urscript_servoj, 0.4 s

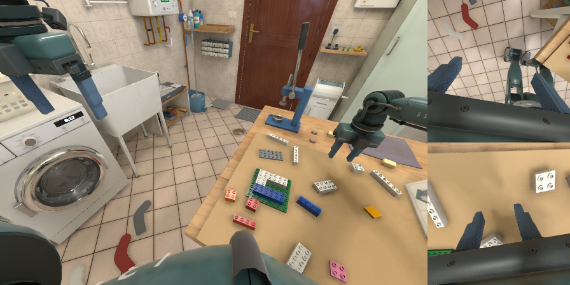R joints 98 45 -113 65 -78 77 25, 568 -370 82, 1 0 -100, -14 -99 0, 47. L joints -6 121 32 113 128 -97 36, 333 328 336, 0 0 -100, 0 -100 0, 110. Torso joints 373. Base. Camera 112 14 489, 74 12 -66, 16 -99 0
servoj([1.7109, 0.7941, -1.9667, 1.1357, -1.3588, 1.3375, 0.4414]) # right
rq_move(145) # right
servoj([-0.1080, 2.1077, 0.5545, 1.9742, 2.2304, -1.7006, 0.6322]) # left
rq_move(0) # left
set_torso([0.373])
set_base([0.000, 0.000, 0.0000])

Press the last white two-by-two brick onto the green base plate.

servoj([1.6473, 0.8034, -1.9402, 0.8923, -1.3315, 1.3560, 0.1974]) # right
